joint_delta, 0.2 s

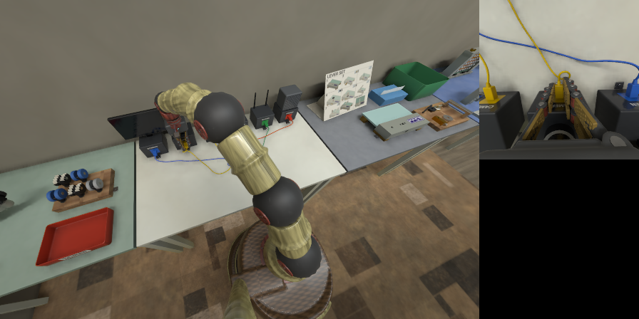R joints -30 34 14 72 0 61 22, 637 346 55, -1 -1 -100, -14 99 -1, 18. Torso joints 71. Base. Camera 43 179 749, 53 -12 -84, -22 -98 0

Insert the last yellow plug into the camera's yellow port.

R501508498490497495499492 B500500500
